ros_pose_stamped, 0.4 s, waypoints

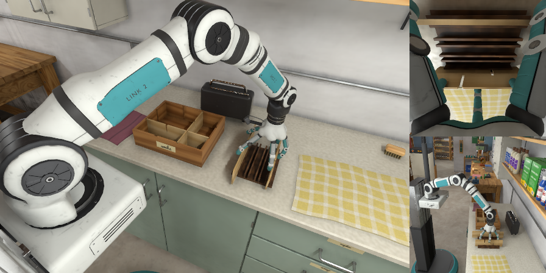R 670 -232 84, 0 0 -100, 70 -71 0, 150, tips 0 -119 127, 112 -37 129, 49 69 147, -27 37 150, -81 -24 146. Base. Camera -35 -370 717, 66 39 -64, 53 -85 2
pose: {position: {x: 0.6698, y: -0.2321, z: 0.0836}, orientation: {x: 0.925, y: 0.379, z: -0.003, w: 0.001}}
gripper: {position: 0.1500}
thumb: {thumb_x: 0.0000, thumb_y: -0.1188, thumb_z: 0.1269}
index: {index_x: 0.1122, index_y: -0.0367, index_z: 0.1294}
middle: {middle_x: 0.0485, middle_y: 0.0692, middle_z: 0.1466}
ring: {ring_x: -0.0267, ring_y: 0.0371, ring_z: 0.1501}
little: {little_x: -0.0805, little_y: -0.0244, little_z: 0.1463}
base: {forward: 0.0000, left: 0.0000, turn_left: 0.000}

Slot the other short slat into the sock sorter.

pose: {position: {x: 0.6651, y: -0.2199, z: 0.1750}, orientation: {x: 0.908, y: 0.419, z: -0.002, w: -0.001}}
gripper: {position: 0.1348}
thumb: {thumb_x: 0.0000, thumb_y: -0.1187, thumb_z: 0.1269}
index: {index_x: 0.1121, index_y: -0.0367, index_z: 0.1294}
middle: {middle_x: 0.0460, middle_y: 0.0744, middle_z: 0.1454}
ring: {ring_x: -0.0187, ring_y: 0.0257, ring_z: 0.1476}
little: {little_x: -0.0843, little_y: -0.0195, little_z: 0.1452}
base: {forward: 0.0000, left: 0.0001, turn_left: 0.000}
